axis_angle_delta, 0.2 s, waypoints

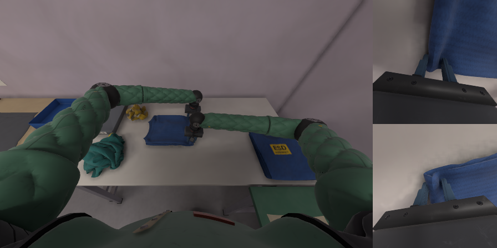R 606 -32 17, 0 14 -99, 0 99 14, 33. L 810 -32 17, 0 15 -99, 0 99 15, 33. Base. Head 0 49. Camera 142 -2 723, 65 0 -76, 0 -100 0

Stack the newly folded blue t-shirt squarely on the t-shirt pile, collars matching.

right position: 0.0 0.4 -0.2; rotation: 0.64 -0.12 0.76 0.6; gripper: 1.8
left position: 0.0 0.4 -0.2; rotation: -0.85 -0.42 0.33 0.7; gripper: 1.8
base: 0.0 0.0 0.0
